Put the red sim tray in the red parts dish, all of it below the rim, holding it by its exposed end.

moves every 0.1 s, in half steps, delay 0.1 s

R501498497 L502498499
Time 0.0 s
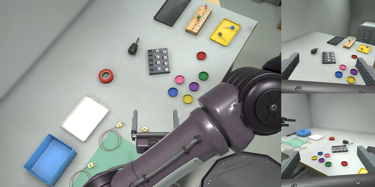C562 R604717419400507494494499600110e705653373 L490722347499515599600507500110e476639267

L500502504
L502508515499498498493
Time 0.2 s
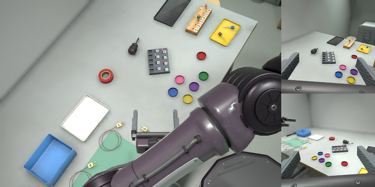C562 R604717419400507494494499600110e705653373 L490722347499515599600507500110e476639267

R502500499 L503516528497490495500
L504522542492480491490
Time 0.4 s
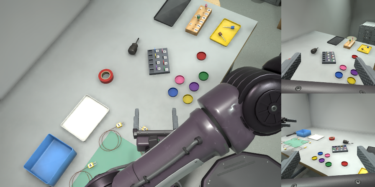C562 R604717419400507494494499600110e705653373 L490723349497516599600506502103e476640267

L504524549489474486500
L504524549488472484489
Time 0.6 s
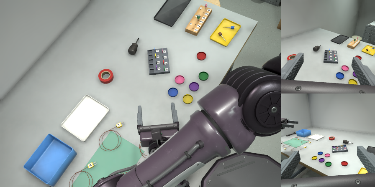C562 R604717419400507494494499600110e705653373 L491726355489520597599502511093e478643266

L504524549486472485500
L504524549486472485489
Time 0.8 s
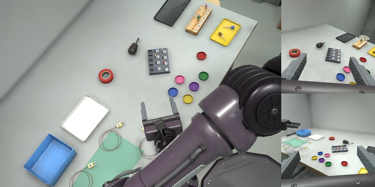C562 R604717419400507494494499600110e705653373 L491729360480525595598497522082e480647266

L504522549488470484500
L504522549488470484490
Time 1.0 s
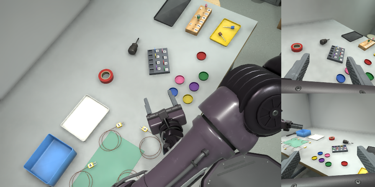C562 R604717419400507494494499600110e705653373 L491731366471531591594492532070e482651265

L504522549487472482500
L503522547487472482489
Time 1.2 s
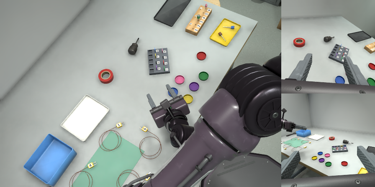C562 R604717419400507494494499600110e705653373 L492734372463537585589488544060e486658265

L501522548486470485500
L502522550486470485490
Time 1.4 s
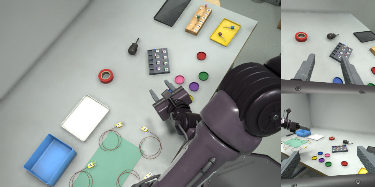C562 R604717419400507494494499600110e705653373 L492737378457544579583485554049e490664267

L504520549488472484500
L503520547488472484489
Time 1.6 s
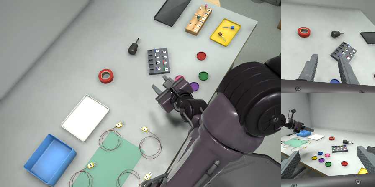C562 R604717419400507494494499600110e705653373 L493739383451550571576484564039e496672270

L501522548488470484500
L502522550488470484493
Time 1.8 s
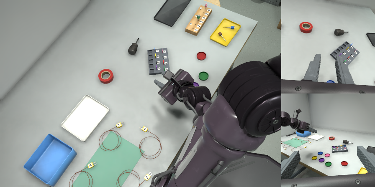C562 R604717419400507494494499600110e705653373 L493742389447557563567483572028e502679275

L504522549488472484500
L503522547488472484500
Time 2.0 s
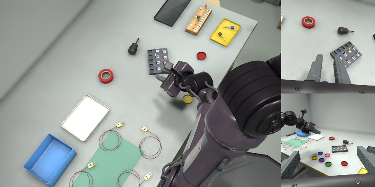C562 R604717419400507494494499600110e705653373 L493744395444563554557483580021e508686283

L503522547488470484500
L502522550488470484500
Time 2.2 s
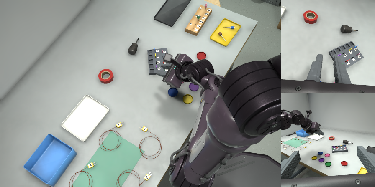C562 R605717419400507494494499600110e705653373 L494747400442568544547484587021e513691292

L502524550488472484500
L503524547488472484500
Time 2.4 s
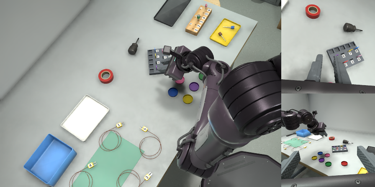C562 R605717419400507494494499600110e705653373 L494750406442574534536485592021e518693303

L502524546488470484500
L502524546488470484500
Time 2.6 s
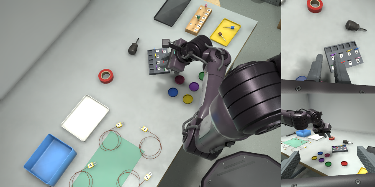C562 R605717419400507494494499600110e705653373 L495753412443579524525488596021e522694314

L502528546488470484500
L501530544488472484500
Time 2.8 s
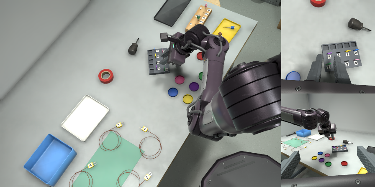C562 R605717419400507494494499600110e705652373 L495756417446583514513492599021e526692325

L500532539488474484500
L501538532490478487500
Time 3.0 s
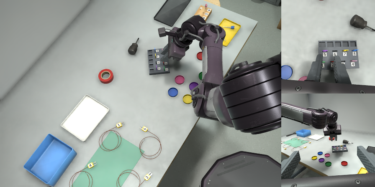C562 R605717419400507494494499600110e705652373 L495759423450586504502496600021e530689337

L504534521495486491500
L502524508
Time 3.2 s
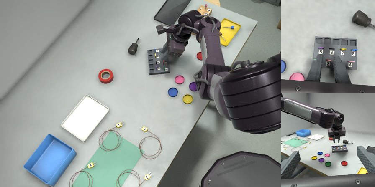C562 R605717419400507494494499600110e705652373 L496764426453588497494500600021e533683348

L499514498
hold
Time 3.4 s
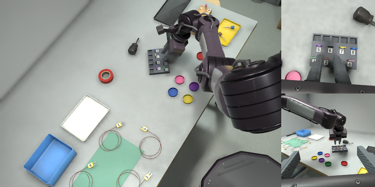C562 R605717419400507494494499600110e706652373 L496766427454589496493500600021e534680352

hold
hold
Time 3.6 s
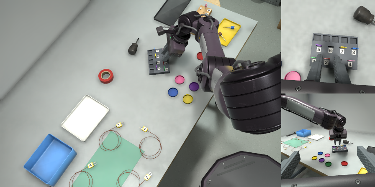C562 R605717419400507494494499600110e706652373 L496766427454589497493500600021e534680352

L499498498
hold
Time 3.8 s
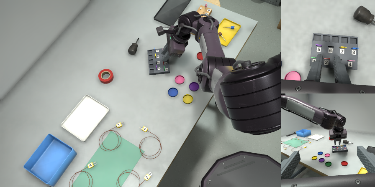C562 R605717419400507494494499600110e706652373 L496767427454589497493500600021e534680352

L500500496
L499508494
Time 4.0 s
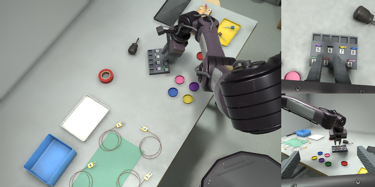C562 R605717419400507494494499600110e705652373 L496767427454589497493500600021e534680352

L499516494
L498520497
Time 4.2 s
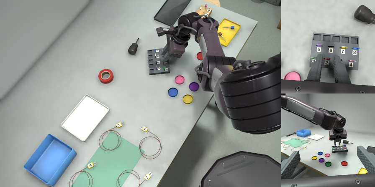C562 R605717419400507494494499600110e705652373 L496768427454589497493500600021e534680352

L500522496501498497500
L498520497
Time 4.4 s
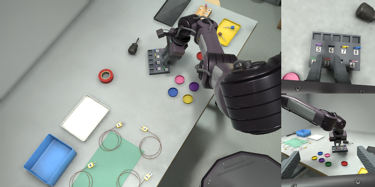C562 R605717419400507494494499600110e705652373 L496771427454589497493500600021e534679354

L500516496
L500512496
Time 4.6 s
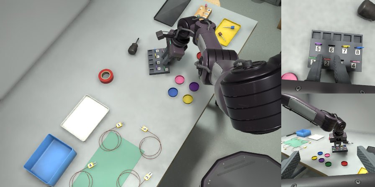C562 R605717419400507494494499600110e705652373 L496773427455589496492500600021e534677356

L500510496
L500508496
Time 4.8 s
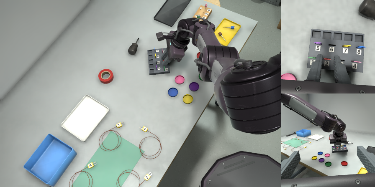C562 R605717419400507494494499600110e705652373 L496775427455589496492500600021e534676357

L500504496e497494507
L499500494e496498500
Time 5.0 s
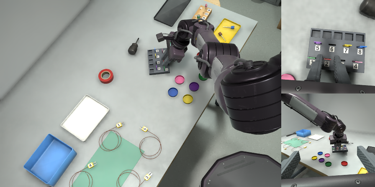C562 R605717419400507494494499600110e705652373 L496776427455589496492500600021e534674359

Le497498502
hold
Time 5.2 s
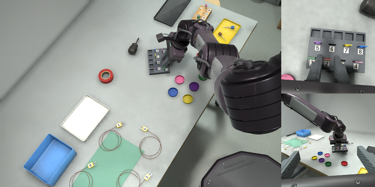C562 R605717419400507494494499600110e706652373 L496776427455589496492500600021e533674358

L501498495500500500489
hold
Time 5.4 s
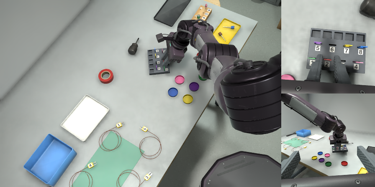C562 R605717419400507494494499600110e705652373 L496776427455589496492500600021e533674358

Le496502498
L498496497
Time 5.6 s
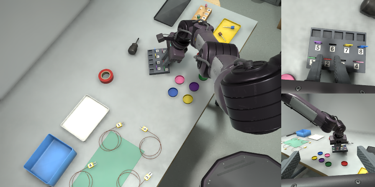C562 R605717419400507494494499600110e705652373 L496776427455589496492500600020e533674359

hold
hold
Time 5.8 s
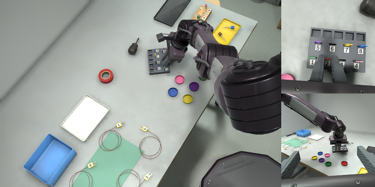C562 R605717419400507494494499600110e705652373 L496776427455589496492500600013e533675358

L499498494500500500496
hold
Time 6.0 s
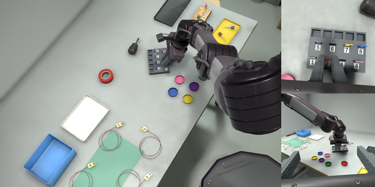C562 R605717419400507494494499600110e705652373 L496776427455589496492500600013e533674358

hold
hold
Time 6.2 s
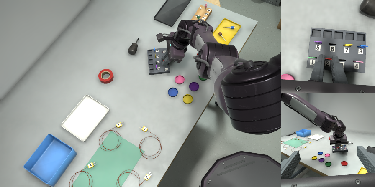C562 R605717419400507494494499600110e705652373 L496776427455589496492500600013e533674358

hold
hold
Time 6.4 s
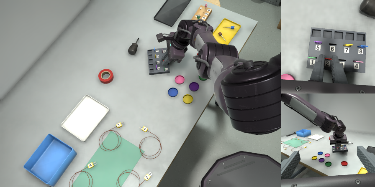C562 R605717419400507494494499600110e705652373 L496776427455589496492500600013e533674358

hold
hold
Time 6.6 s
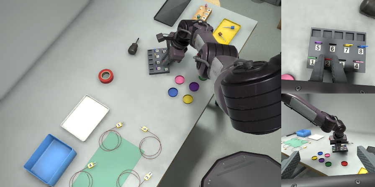C562 R605717419400507494494499600110e705652373 L496776427455589496492500600013e533674358

Le493508492
Le483518480
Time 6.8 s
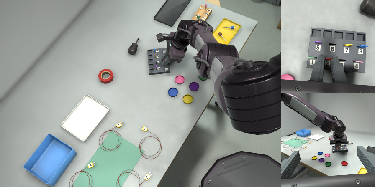C562 R605717419400507494494499600110e705652373 L496776427455589496492500600013e533674358

Le475516478
Le474508483
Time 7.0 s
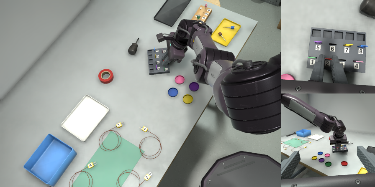C562 R605717419400507494494499600110e706653373 L496776427455589496492500600013e531677356

Le473502490
Le475496497
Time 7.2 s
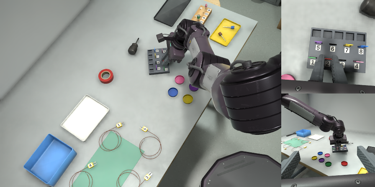C562 R604717419400507494494499600110e706652373 L496776427455589496492500600013e528678353

Le479490504
Le483486510
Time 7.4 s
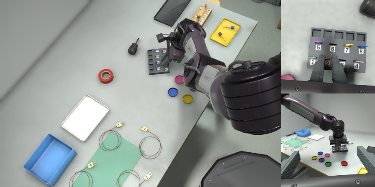C562 R605717419400507494494499600110e706652373 L496776427455589496492500600013e525679352

L499494498
L501486497e486496499
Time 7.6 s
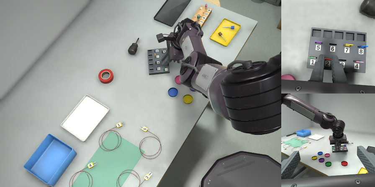C562 R605717419400507494494499600110e705652373 L496776427455589496492500600013e522678352

L500476496e481502488
L499468494
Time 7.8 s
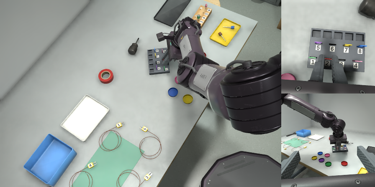C562 R605717419400507494494499600110e706652373 L496775427455589496492500600013e521678352

L508464498501498495500
L525460503504494488500
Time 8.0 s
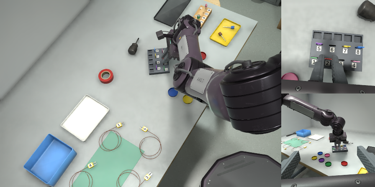C562 R605717419400507494494499600110e706652373 L496771427455589496492500600013e518679349

L541464506506490480500
L555476509508486474500
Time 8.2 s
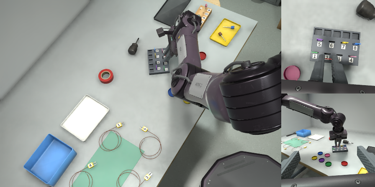C562 R604717419400507494494499600110e706652373 L500767428461592497489499599013e517681346

L561488512507482470500
L564496513507482470500
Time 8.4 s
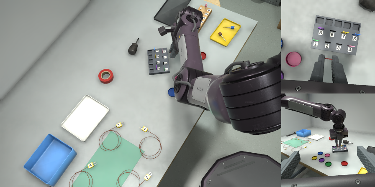C562 R605717419400507494494499600110e705652373 L506765429471596498483497599013e518682344

L564500513509484469500
L563502511509484469500
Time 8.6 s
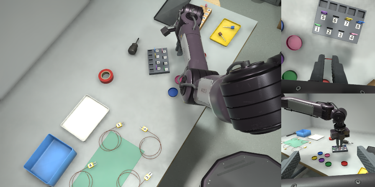C562 R605717419400507494494499600110e705652373 L513765430482598499476497597013e522683345

L563502511510484470500
L563504511510484470500
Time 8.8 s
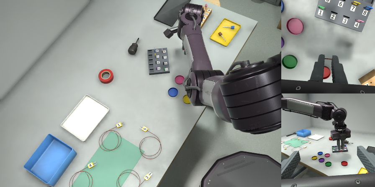C562 R605717419400507494494499600110e705652373 L520765432494600501470497595013e526684345

L561508512508484472500
L557514512508486474500
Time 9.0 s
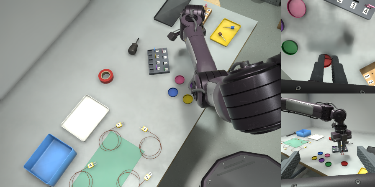C562 R604717419400507494494499600110e705652373 L527766433505600504464498593013e530685344

L545516508506490480500
L525514503504494488500
